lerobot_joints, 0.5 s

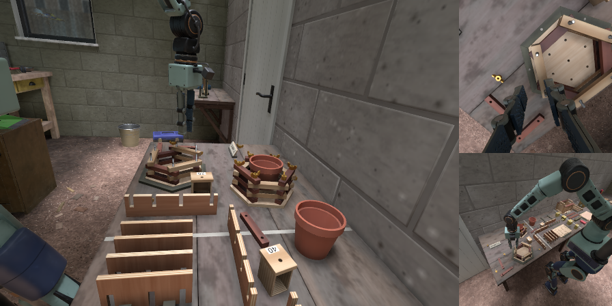R joints -63 51 -14 90 16 40 69, 358 442 130, 0 1 -100, -46 -89 -1, 30. Torso joints 364. Base. Camera 379 -252 334, 16 91 -38, 99 -14 8
{"j1.pos": -62.9, "j2.pos": 51.1, "j3.pos": -13.5, "j4.pos": 90.1, "j5.pos": 16.5, "j6.pos": 40.3, "j7.pos": 69.0, "grip.pos": 22, "t1.pos": 364.5, "forward.pos": 0.0, "left.pos": 0.0, "turn_left.pos": 0.0}

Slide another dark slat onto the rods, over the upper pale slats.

{"j1.pos": -65.2, "j2.pos": 61.6, "j3.pos": -9.2, "j4.pos": 66.4, "j5.pos": 10.2, "j6.pos": 52.6, "j7.pos": 60.0, "grip.pos": 22, "t1.pos": 364.4, "forward.pos": -0.1, "left.pos": 0.1, "turn_left.pos": 0.0}
